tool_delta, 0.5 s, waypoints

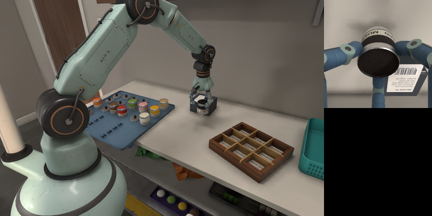R 171 470 858, 5 99 10, -42 -6 90, 46, tips 0 -30 146, 27 16 146, -27 17 146. Base. Camera 605, -3 49 87, 100 6 0

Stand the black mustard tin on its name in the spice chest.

R450383497501500506485t500528487i467480479m534477478
